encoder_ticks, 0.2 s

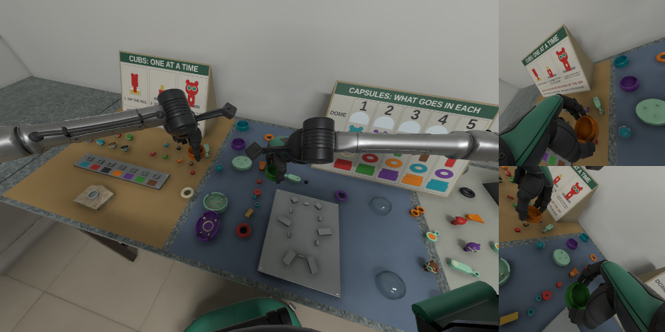R joints 87 68 -94 134 -139 73 -101, 438 -180 94, 1 0 -100, 100 -6 1, 49, tips 15 13 124, 23 77 125, 6 77 125, -10 41 59, -22 41 53. L joints 92 27 -95 97 47 -76 82, 560 24 97, 0 1 -100, -100 -9 0, 48, tips 15 -14 125, 24 -77 125, 6 -78 125, -10 -41 59, -21 -40 53. Torso joints 243. Base. Head -14 42. Camera 135 -20 492, 63 -18 -76, -24 -97 3
3040,2817,974,3577,464,2875,900,49,15,13,124,23,77,125,6,77,125,-10,41,59,-22,41,53,3097,2351,964,3150,2587,1182,2987,48,15,-14,125,24,-77,125,6,-78,125,-10,-41,59,-21,-40,53,243,0,0,2048,1888,2527

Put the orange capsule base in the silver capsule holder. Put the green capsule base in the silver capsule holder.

3039,2822,973,3579,463,2871,899,34,15,21,124,23,74,125,6,74,124,-11,41,58,-21,41,53,3097,2348,964,3148,2586,1179,2988,34,16,-21,124,23,-74,124,6,-74,125,-10,-41,59,-21,-40,53,243,-1,-3,2030,1889,2526
